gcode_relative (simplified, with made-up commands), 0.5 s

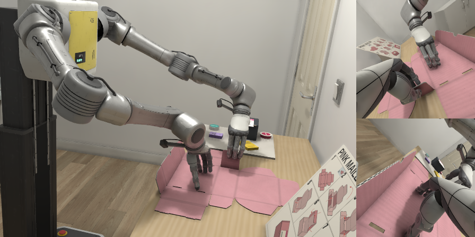R 614 -141 15, 21 2 -98, 3 100 3, 104, tips 9 -11 132, 25 115 134, 7 113 135, -11 113 131. L 705 4 59, 0 -9 -100, -9 99 -9, 11, tips 17 -38 133, 25 -65 134, 6 -65 135, -11 -67 131. Base. Camera 753 -1254 559, -19 94 -30, 97 23 9

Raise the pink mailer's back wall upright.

T1 G91 G1 X0.0 Y0.0 Z0.0 A0.0 B0.0 C0.0 S93.6
T2 G91 G1 X-0.4 Y1.2 Z-0.1 A2.8 B0.1 C-2.1 S13.4
T2 M100 (thumb) -1.1 10.0 3.2
T2 M100 (index) 0.7 -3.9 2.2
T2 M100 (middle) -0.2 -2.6 0.8
